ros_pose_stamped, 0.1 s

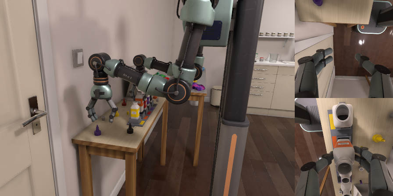R 402 -234 131, 0 0 -100, 100 0 0, 40, tips 0 -28 144, 12 28 146, -12 28 146. L 430 226 173, 0 0 -100, -100 1 0, 56, tips 0 37 145, 12 -36 147, -12 -36 147. Base. Camera 49 991 513, 23 -93 -28, -97 -25 2
right_pose: {position: {x: 0.4022, y: -0.2340, z: 0.1314}, orientation: {x: 0.706, y: 0.708, z: 0.000, w: 0.002}}
right_gripper: {position: 0.0396}
right_thumb: {thumb_x: 0.0000, thumb_y: -0.0282, thumb_z: 0.1444}
right_index: {index_x: 0.0115, index_y: 0.0284, index_z: 0.1463}
right_middle: {middle_x: -0.0115, middle_y: 0.0285, middle_z: 0.1461}
left_pose: {position: {x: 0.4296, y: 0.2265, z: 0.1730}, orientation: {x: -0.704, y: 0.710, z: 0.001, w: 0.000}}
left_gripper: {position: 0.0558}
left_thumb: {thumb_x: 0.0000, thumb_y: 0.0370, thumb_z: 0.1451}
left_index: {index_x: 0.0115, index_y: -0.0359, index_z: 0.1466}
left_middle: {middle_x: -0.0115, middle_y: -0.0359, middle_z: 0.1466}
base: {forward: 0.0000, left: 0.0000, turn_left: 0.000}

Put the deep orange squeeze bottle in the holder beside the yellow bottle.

right_pose: {position: {x: 0.4031, y: -0.2340, z: 0.1265}, orientation: {x: 0.706, y: 0.708, z: 0.000, w: 0.002}}
right_gripper: {position: 0.0248}
right_thumb: {thumb_x: 0.0000, thumb_y: 0.0009, thumb_z: 0.1325}
right_index: {index_x: 0.0115, index_y: 0.0035, index_z: 0.1383}
right_middle: {middle_x: -0.0115, middle_y: 0.0052, middle_z: 0.1386}
left_pose: {position: {x: 0.4294, y: 0.2265, z: 0.1730}, orientation: {x: -0.704, y: 0.710, z: 0.001, w: 0.000}}
left_gripper: {position: 0.0563}
left_thumb: {thumb_x: 0.0000, thumb_y: 0.0376, thumb_z: 0.1451}
left_index: {index_x: 0.0115, index_y: -0.0358, index_z: 0.1466}
left_middle: {middle_x: -0.0115, middle_y: -0.0358, middle_z: 0.1466}
base: {forward: 0.0000, left: 0.0002, turn_left: 0.000}
